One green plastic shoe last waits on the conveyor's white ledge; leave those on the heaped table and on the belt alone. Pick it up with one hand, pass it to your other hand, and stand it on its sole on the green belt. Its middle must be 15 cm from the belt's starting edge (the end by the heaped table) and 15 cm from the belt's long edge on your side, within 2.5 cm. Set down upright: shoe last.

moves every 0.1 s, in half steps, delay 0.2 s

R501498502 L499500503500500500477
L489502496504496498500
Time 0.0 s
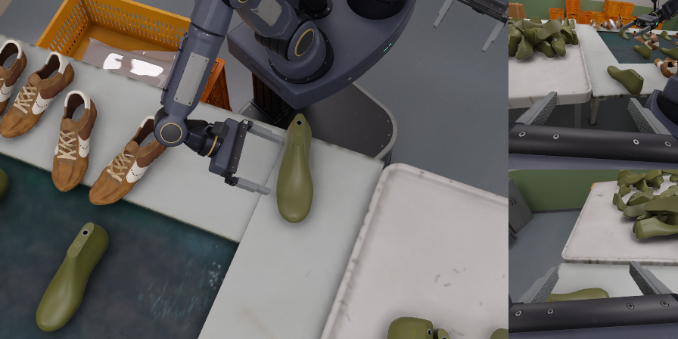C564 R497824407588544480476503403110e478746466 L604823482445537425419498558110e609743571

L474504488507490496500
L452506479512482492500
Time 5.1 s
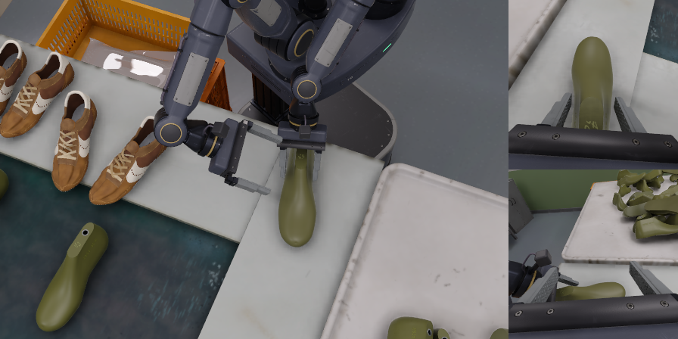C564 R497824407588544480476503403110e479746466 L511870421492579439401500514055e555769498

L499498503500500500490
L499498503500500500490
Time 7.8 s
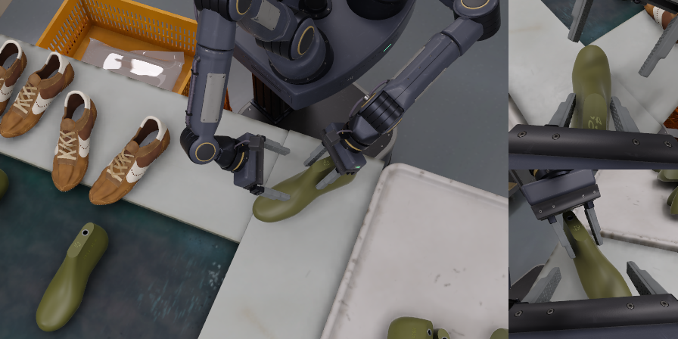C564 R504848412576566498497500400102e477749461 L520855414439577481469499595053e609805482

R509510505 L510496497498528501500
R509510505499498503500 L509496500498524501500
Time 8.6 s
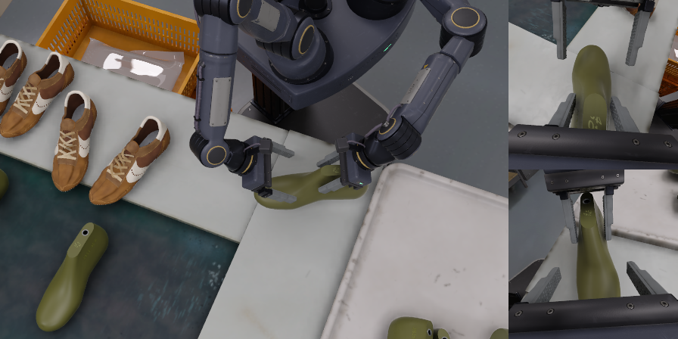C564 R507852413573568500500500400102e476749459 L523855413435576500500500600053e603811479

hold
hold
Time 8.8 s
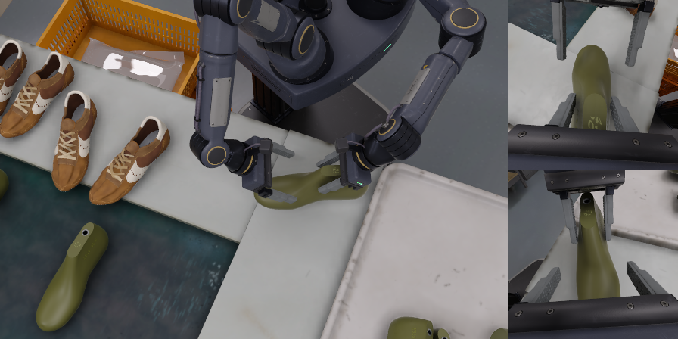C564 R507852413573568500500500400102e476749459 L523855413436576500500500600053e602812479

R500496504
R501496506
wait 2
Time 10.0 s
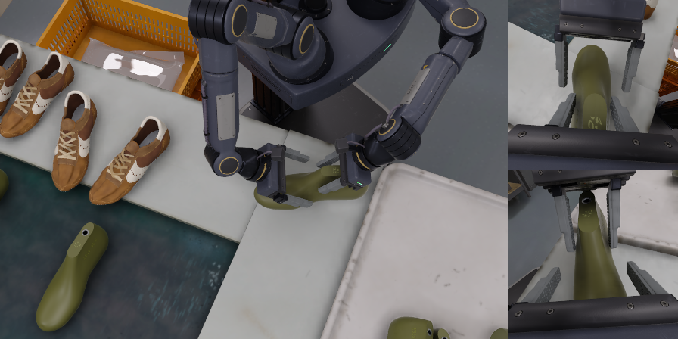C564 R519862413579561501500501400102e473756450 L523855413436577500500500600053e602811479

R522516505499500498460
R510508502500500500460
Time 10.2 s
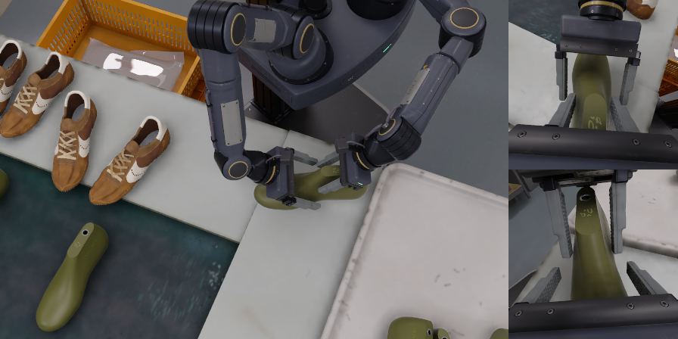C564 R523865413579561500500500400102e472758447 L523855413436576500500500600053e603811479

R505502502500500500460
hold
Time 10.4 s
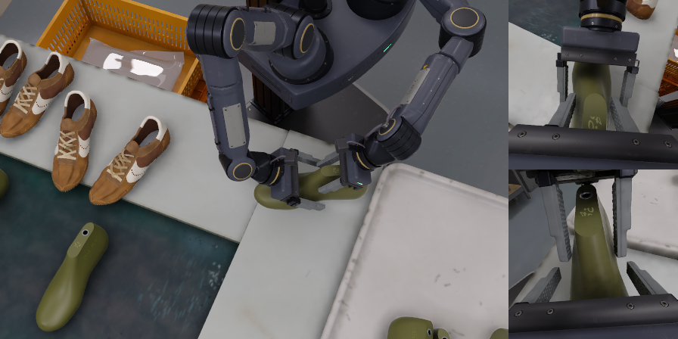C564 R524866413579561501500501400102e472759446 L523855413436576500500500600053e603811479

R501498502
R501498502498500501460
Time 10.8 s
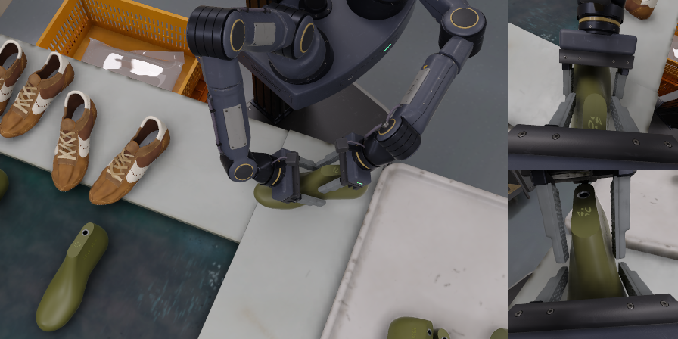C564 R524866413579561500500500400076e472759446 L523855413436576501500500600053e603811479

R500498504500500500490
R500498504500500500490
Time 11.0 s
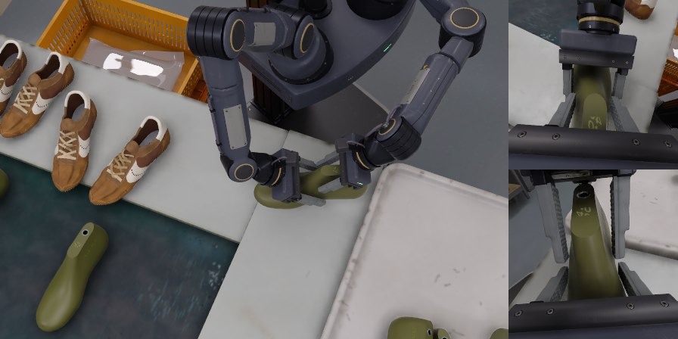C564 R524866413579561500500500400076e472759446 L523855413436576501500499600053e602812479

hold
hold
L500498500498500501526
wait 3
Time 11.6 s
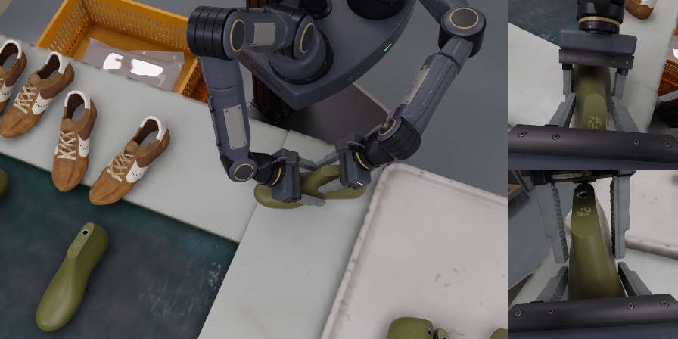C564 R524866413579561500500500400076e472759446 L523855413435576501501499600053e602812479

hold
hold
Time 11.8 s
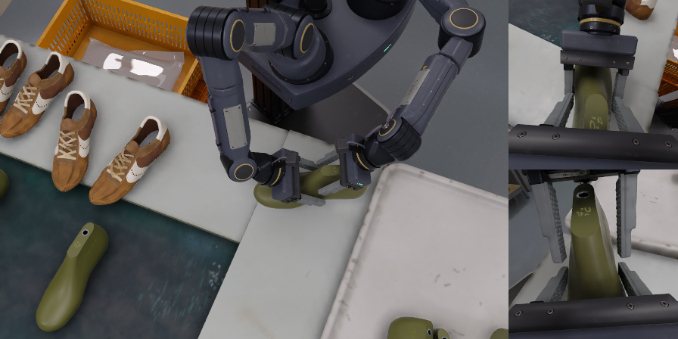C564 R524866413579561500500501400076e472759446 L523854413435576500500500600075e602812479

L508490503
L521474503
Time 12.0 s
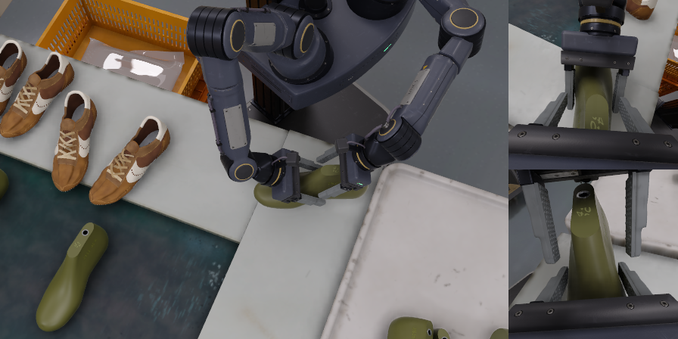C564 R524866413579561500500501400076e472759446 L523854413435576500500500600079e602812479

R493496499 L538454504
R483496493498504501500 L551436504
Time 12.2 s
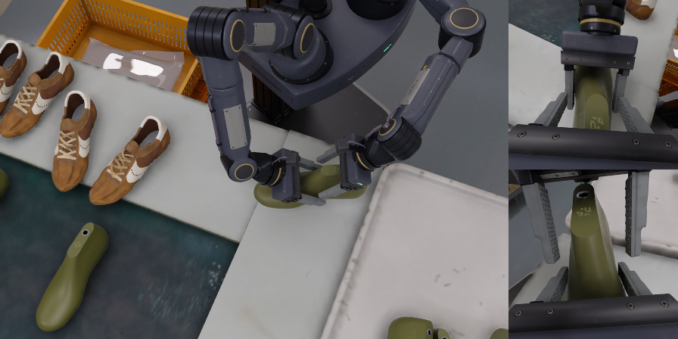C564 R524866413579561500500501400076e472759446 L524853413435576500500500600079e603811480

R468496484500510500500 L557430503
R453496476500516500500e484502508 L557432503
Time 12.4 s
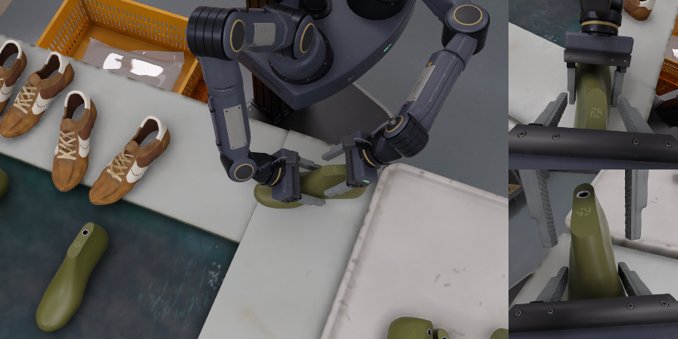C564 R524866413579561500500500400076e472759446 L528848413435576500500500600079e606808481

R441496471500524500500 L548442503
R434496465501530502500 L539448503
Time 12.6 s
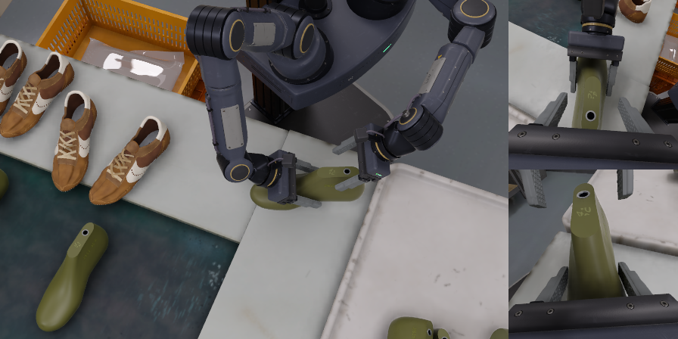C564 R520866411579561497495501400076e470759447 L535841413435576500500500600079e609804482

R431496463501534502500 L531460505
R426496458501536502500 L526470503
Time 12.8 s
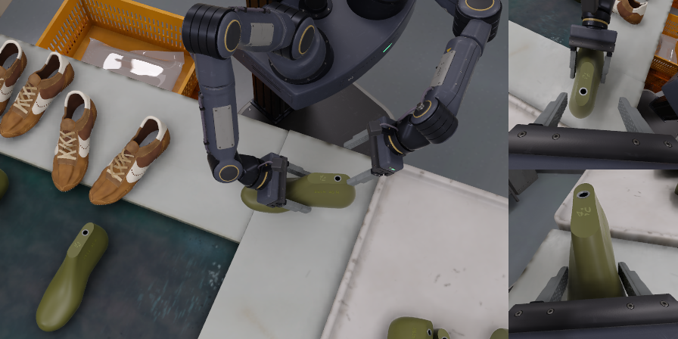C564 R513866407578561489486501401076e469759448 L539835413435576500500500600079e610802483

R424496459500538500500 L517482503
R423496460500540500500
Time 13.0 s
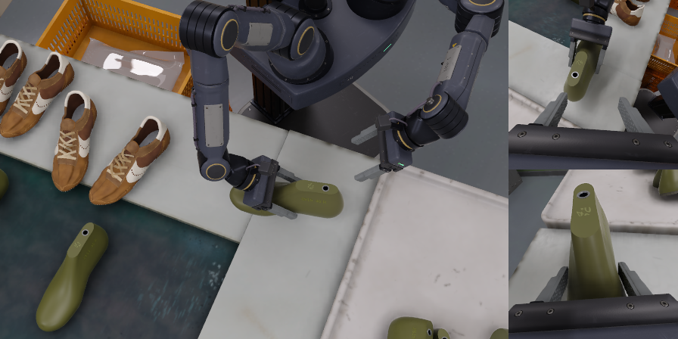C564 R506866403576562480474501403076e468759449 L542831413435576500500500600079e610801484

R421496461501538502500
R423494460501538502500
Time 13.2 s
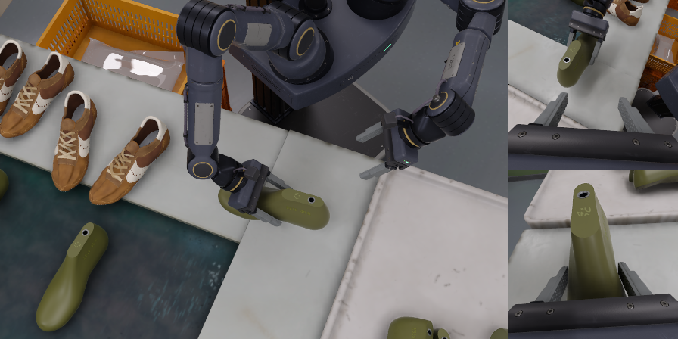C564 R498866398572562470460501408076e467759450 L544830413435576500500500600079e610800484

R423494460501538502500
R423496462501538502500
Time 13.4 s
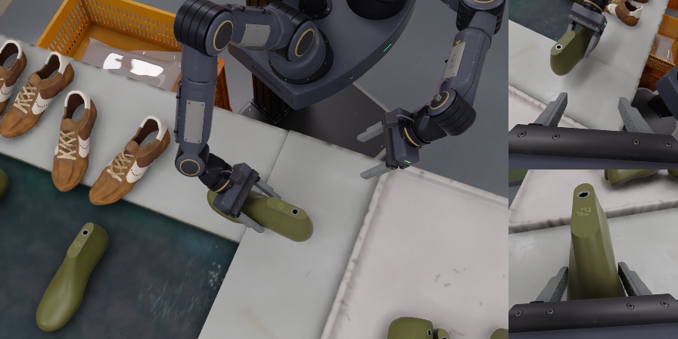C564 R490866393567563461448502415076e466760450 L544830413435576500500500600079e610800484

R421494461501538502500
R422494463500538500500
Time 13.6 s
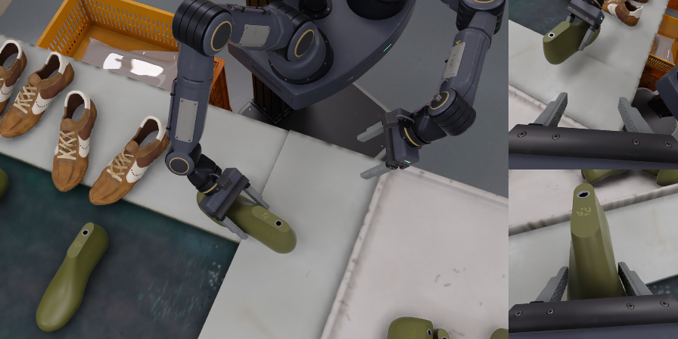C564 R481866389560564452436502423076e465760451 L544830413435576500500500600079e610800484

R422494463500538500500
R422496463501536502500e487510502
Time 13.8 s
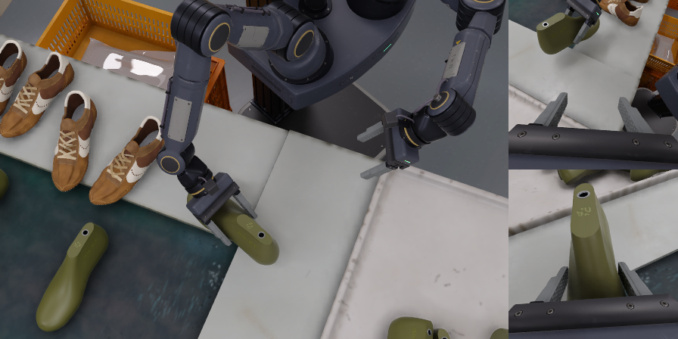C564 R473865384553564444426502433076e464760451 L544830413435576500500500600079e610800484

R422496463501538502500
R420496463501538502500
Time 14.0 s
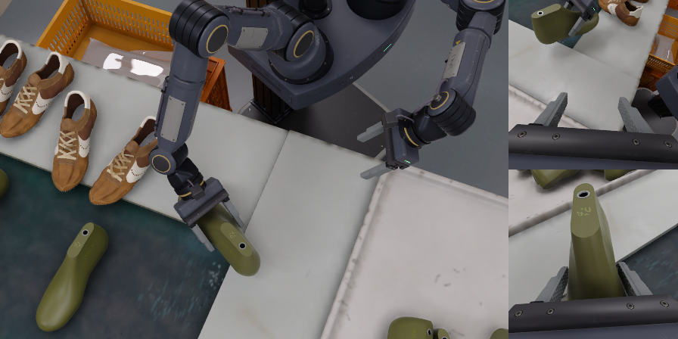C564 R465865380545564438418502443076e463761451 L544830413435576500500500600079e610800484

R423496464501538502500
R420498463501538502500
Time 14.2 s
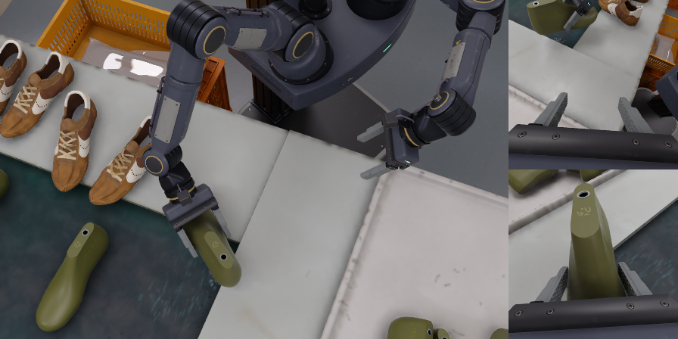C564 R456865376535565433411502455076e462762450 L544830413435576500500500600079e610800484

R423502466499536503500
R422506467499536503500
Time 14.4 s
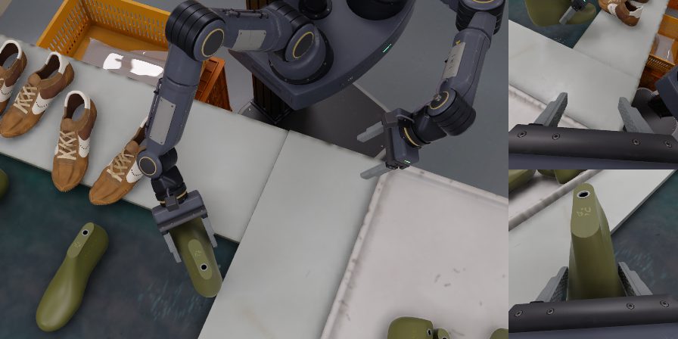C564 R448866372525566429405502468076e462763449 L544830413435576500500500600079e610800484

R427510469501536502500
R433516473501534502500
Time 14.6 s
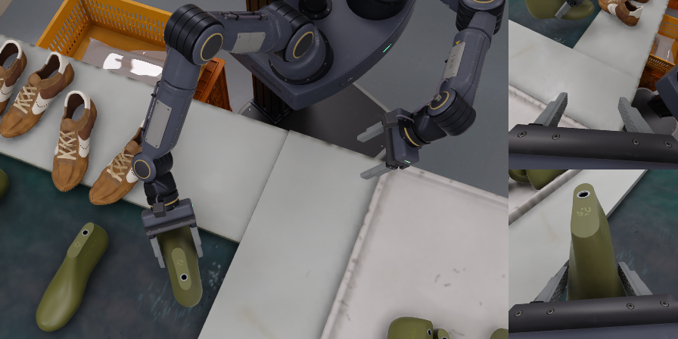C564 R440866368515566426402501481076e461766448 L544830413435576500500500600079e610800484

R446526480501530502500
R460540486500528500500
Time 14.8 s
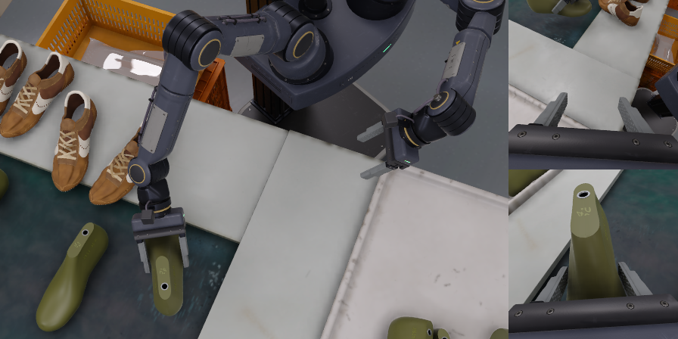C564 R432868364505566425400501494076e460768446 L544830413435576500500500600079e610800484

R477550494500520500500
R488552497499514503500
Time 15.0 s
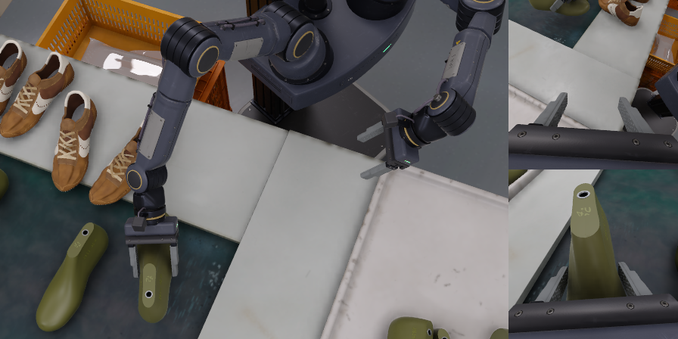C564 R426872362497567426400501505076e458772444 L544830413435576500500500600079e610800484

R494546501
R498540501
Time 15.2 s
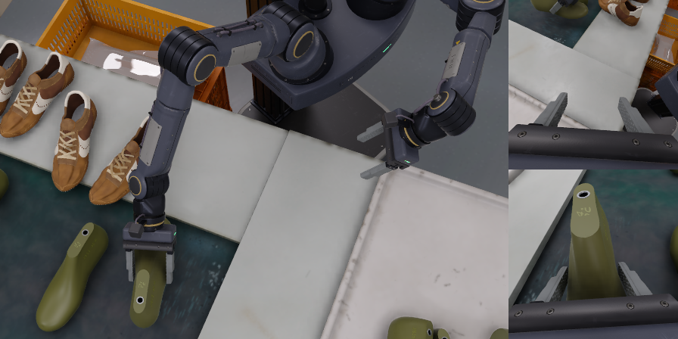C564 R424878361492567426401501512076e456776441 L544830413435576500500500600079e611800484

R499530503500500500500
R499520503
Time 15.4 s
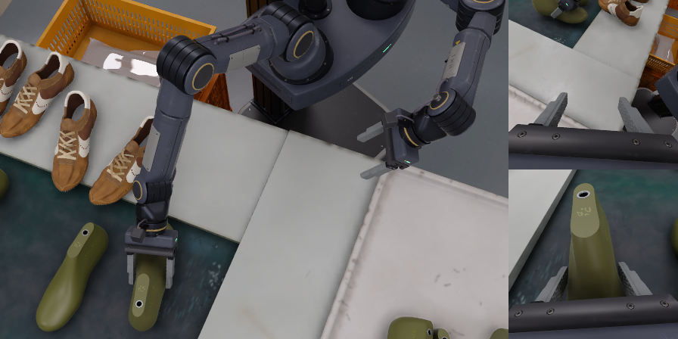C564 R423883361490567426401500514076e455779439 L544830413435576500500500600079e611800484

R500510504
R500504504
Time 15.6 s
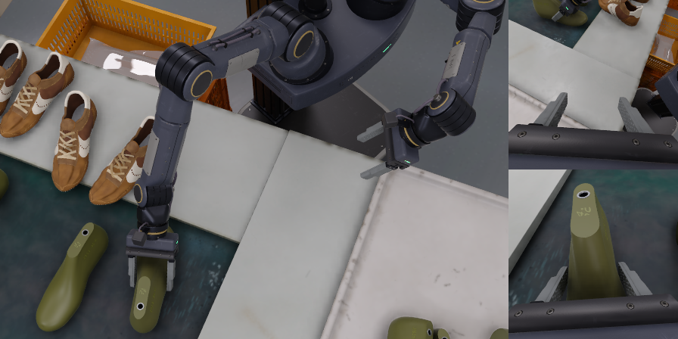C564 R423886361490567426401500514076e455781438 L544830413435576500500500600079e611800484

hold
L499498503
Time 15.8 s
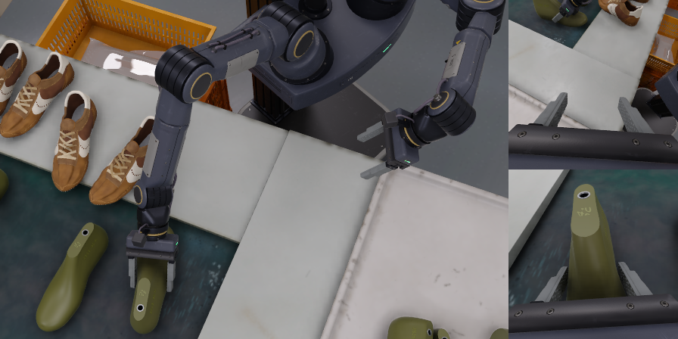C564 R423887361490567426401501514076e454781438 L544830413435576500500500600079e610800484

hold
hold
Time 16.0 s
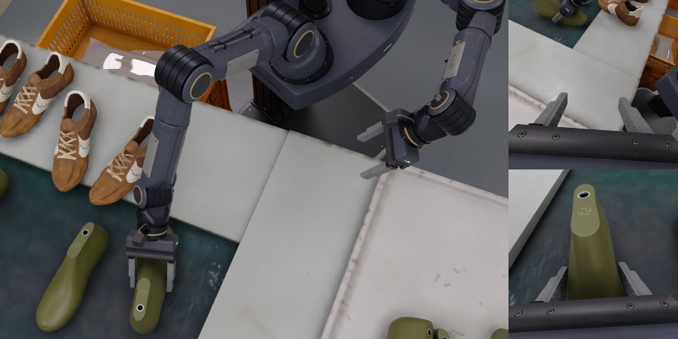C564 R423887361490567426401501514075e454781438 L544830413435576500500500600079e610800484

R501506502499500503526
hold
hold
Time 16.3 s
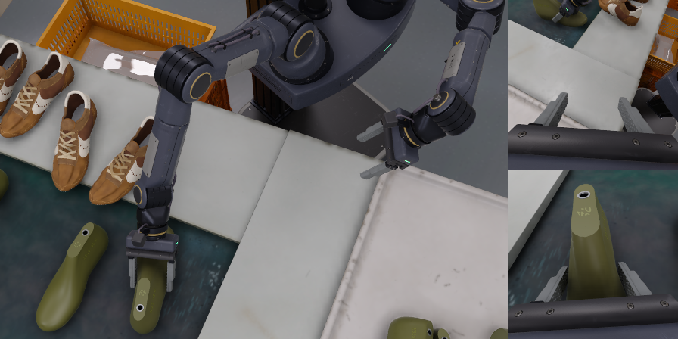C564 R423887361490567426401501514075e454781438 L544830413435576500500500600079e610800484

hold
R499498503
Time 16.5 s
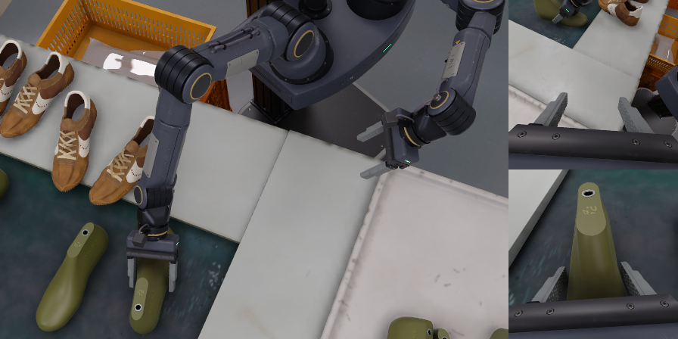C564 R423887361490567427401500514097e454782438 L544830413435576500500500600079e610800484

hold
R500496504
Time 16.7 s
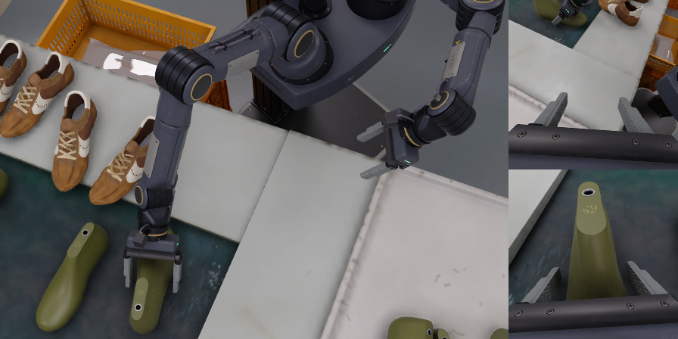C564 R423887361489567427401500514101e455782438 L544830413435576500500500600079e610800484

R503486514
R502472528
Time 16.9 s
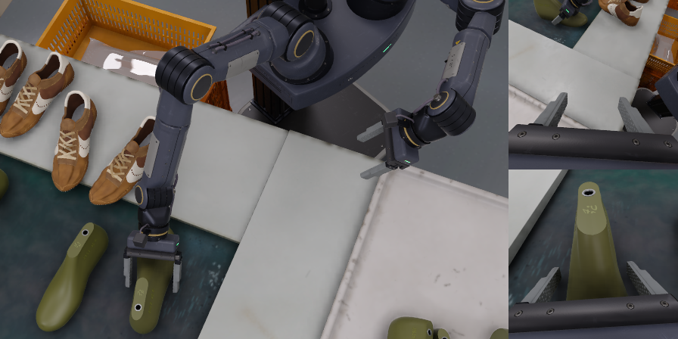C564 R423887361489567427401500514101e455781438 L544830413435576500500500600079e610800484

R507450546
R507434556
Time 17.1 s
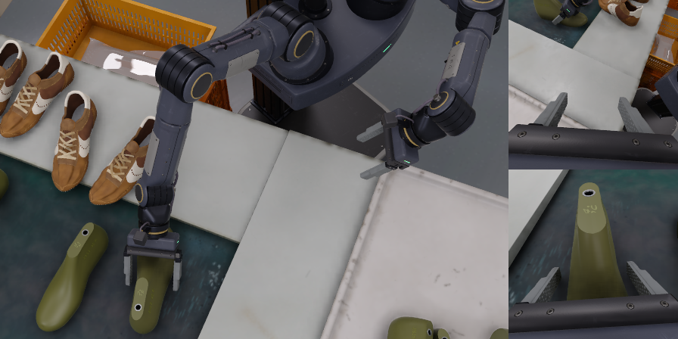C564 R424885363489567426401500514101e455779440 L544830413435576500500500600079e610800484

R508422558
R508418554
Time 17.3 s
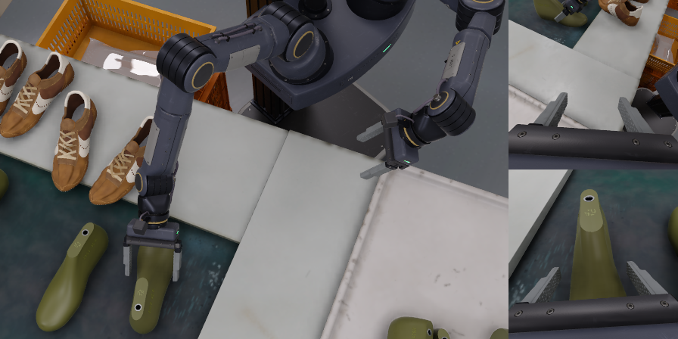C564 R424878369489567426401500514101e457772444 L544830413435576500500500600079e610800484

R508424543
R504434531
